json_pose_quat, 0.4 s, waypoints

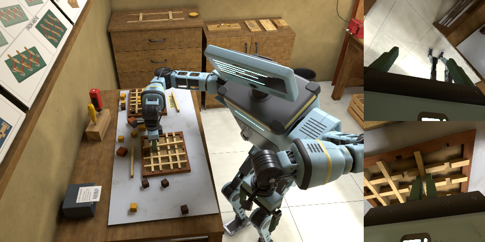R 472 -306 43, 1 0 -100, -46 -89 0, 9. L 477 337 251, 0 0 -100, 0 -100 0, 110. Base. Camera 956 653 1057, -44 -64 -63, -81 58 -3
{"right": {"position": [0.472, -0.306, 0.043], "rotation": [0.000, 0.972, -0.237, 0.003], "gripper": 0.009}, "left": {"position": [0.477, 0.337, 0.251], "rotation": [0.000, -1.000, 0.000, 0.000], "gripper": 0.110}, "base": [0.000, 0.000, 0.000]}

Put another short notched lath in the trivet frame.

{"right": {"position": [0.471, -0.305, 0.061], "rotation": [-0.047, 0.970, -0.237, 0.003], "gripper": 0.000}, "left": {"position": [0.477, 0.337, 0.252]}}
